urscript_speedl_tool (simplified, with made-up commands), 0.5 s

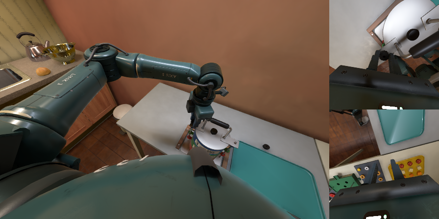R 548 327 -92, 0 100 1, 55 -1 84, 37. L 125 377 266, 0 100 0, 12 0 -99, 26. Base. Head 16 49. Camera 563, 0 75 66, 100 0 0

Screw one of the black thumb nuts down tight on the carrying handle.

right: speedl(in_tool([0.000, 0.000, 0.000, 0.00, 0.00, 0.00]), a=5)
right: rq_move(170)
left: speedl(in_tool([0.000, 0.000, 0.000, 0.00, 0.00, 0.12]), a=5)
left: rq_move(159)
set_base([0.000, 0.000, 0.000])
set_head([0.00, 0.00])
